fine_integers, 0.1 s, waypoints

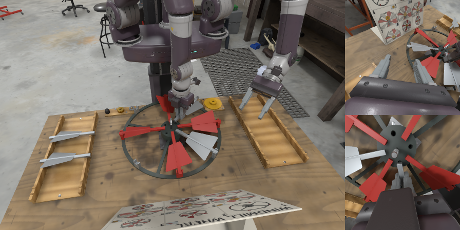R 315 -3 94, -1 0 -100, -71 -70 1, 11. L 439 232 197, 50 -60 -62, -77 -64 0, 62. Base. Camera 876 -111 672, -70 9 -71, 15 99 -2
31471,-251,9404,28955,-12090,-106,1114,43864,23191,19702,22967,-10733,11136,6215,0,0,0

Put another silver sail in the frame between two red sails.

31453,-282,8204,28998,-11954,6,15,43855,23116,19711,22962,-10776,11076,6215,45,-26,-3
